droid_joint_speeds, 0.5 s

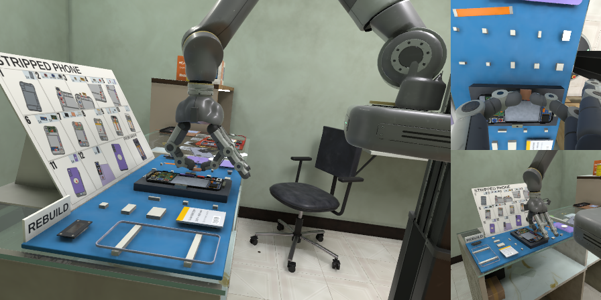R joints 10 37 34 120 -45 42 -158, 482 147 46, -4 -1 -100, -96 -26 4, 13, tips 0 -20 158, 30 116 164, 0 17 160, -30 118 163. Torso joints 906. Base. Camera 192 749 240, 34 -92 -21, -93 -37 10

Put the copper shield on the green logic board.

[-0.22, 0.24, 0.01, -0.48, -0.03, 0.35, -0.10, 0.93, 0.000, 0.000, 0.000, 0.000, 0.000, 0.000, 0.000, 0.000, 0.000, 0.000, 0.008, -0.008, 0.000, 0.000, 0.000, 0.000]
